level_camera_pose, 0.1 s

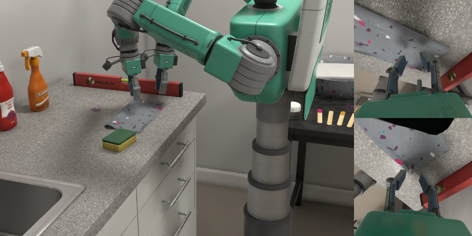R -69 657 1835, -12 99 -5, -31 1 95, 34. L -154 657 1781, 9 100 1, -32 2 95, 34. Base. Camera 1628, -1 39 92, 100 2 0
R483664709488599495469501595034 L461664695509600501468502595034 B500500500

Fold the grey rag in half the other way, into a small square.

R483664709488599496489503599034 L461664706509600498490503599034
